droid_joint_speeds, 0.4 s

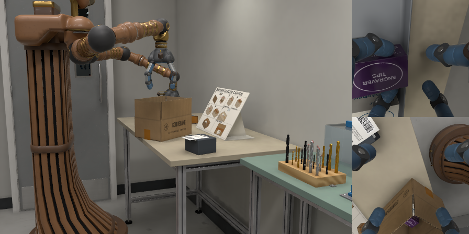R joints 79 95 -74 131 104 -99 -73, 479 -362 329, 0 0 -100, -61 80 0, 132, tips 0 -76 179, 75 0 179, 0 76 179, -75 0 179. L joints 66 93 -115 86 78 -77 -5, 645 645 55, -10 33 -94, -86 45 24, 69, tips 0 43 177, 47 4 177, -4 -46 178, -40 0 176. Torso joints 373. Base. Camera 285 -2208 467, 14 98 -16, 99 -14 0

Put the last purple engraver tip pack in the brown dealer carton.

[0.00, 0.00, 0.00, 0.00, 0.00, 0.00, 0.00, 0.32, 0.000, 0.000, 0.000, 0.000, 0.000, 0.000, 0.000, 0.000, 0.000, 0.000, 0.000, 0.000, 0.00, 0.00, 0.00, 0.00, 0.00, 0.00, 0.00, 0.74, 0.000, 0.000, 0.000, 0.000, 0.000, 0.000, 0.000, 0.000, 0.000, 0.000, 0.000, 0.000, 0.000, 0.000, 0.000, 0.000]
